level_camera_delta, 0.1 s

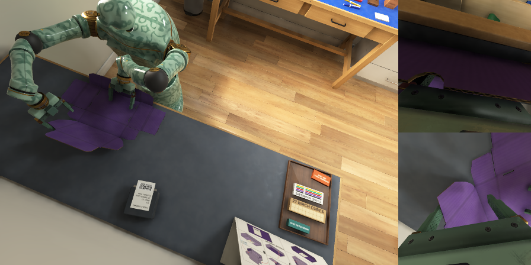R -539 882 412, 16 99 -6, 52 -3 86, 102. L -316 961 557, -22 80 -56, 93 0 -37, 109. Base. Camera 1780, 10 92 38, 99 -10 0

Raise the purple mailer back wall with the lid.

R504468531497491490478 L499509495500498497501 B500500500
